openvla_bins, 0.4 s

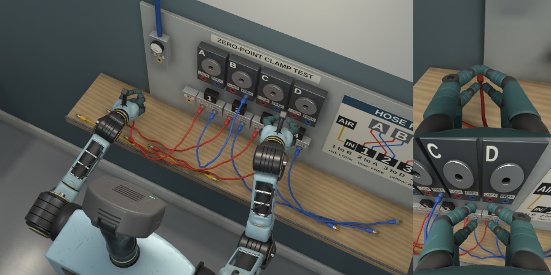R 209 -32 1480, 27 -40 88, 95 29 -16, 17, tips 19 -17 131, 19 17 131, -19 17 131, -19 -17 131. L -235 -137 1795, 29 -51 81, 94 29 -15, 0, tips 19 1 131, 19 -7 132, -19 -10 132, -19 7 132. Base. Camera 1559, 2 -53 -85

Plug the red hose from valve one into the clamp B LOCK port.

128 128 128 128 128 128 39 128 128 128 128 128 128 128 128 128 128 128 128 182 137 78 129 132 135 0 128 128 128 128 128 128 128 128 128 128 128 128 128 128 128
